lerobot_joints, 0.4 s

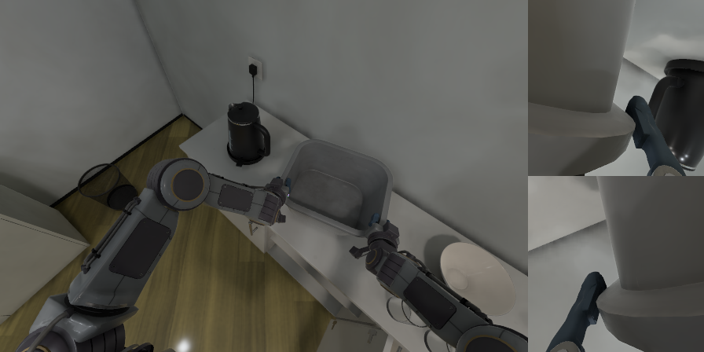R joints 109 5 18 85 11 38 1, 587 -162 866, 88 3 -48, 6 98 16, 19. L joints 105 10 37 90 37 47 8, 557 161 867, 87 13 -48, -24 96 -17, 20. Torso joints 450. Base. Camera 219 35 1478, 45 27 -85, 51 -86 0
{"right_j1.pos": 108.5, "right_j2.pos": 4.8, "right_j3.pos": 18.5, "right_j4.pos": 85.4, "right_j5.pos": 11.0, "right_j6.pos": 37.9, "right_j7.pos": 0.6, "right_grip.pos": 27, "left_j1.pos": 104.6, "left_j2.pos": 10.3, "left_j3.pos": 36.7, "left_j4.pos": 90.0, "left_j5.pos": 36.6, "left_j6.pos": 46.8, "left_j7.pos": 8.2, "left_grip.pos": 27, "t1.pos": 449.7, "forward.pos": 0.0, "left.pos": 0.0, "turn_left.pos": 0.0}

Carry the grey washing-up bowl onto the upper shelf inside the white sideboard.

{"right_j1.pos": 111.2, "right_j2.pos": 5.4, "right_j3.pos": 17.9, "right_j4.pos": 87.2, "right_j5.pos": 9.5, "right_j6.pos": 37.2, "right_j7.pos": -0.4, "right_grip.pos": 0, "left_j1.pos": 107.2, "left_j2.pos": 11.2, "left_j3.pos": 36.6, "left_j4.pos": 92.4, "left_j5.pos": 35.9, "left_j6.pos": 46.3, "left_j7.pos": 7.3, "left_grip.pos": 0, "t1.pos": 449.8, "forward.pos": -0.2, "left.pos": -0.1, "turn_left.pos": 0.0}
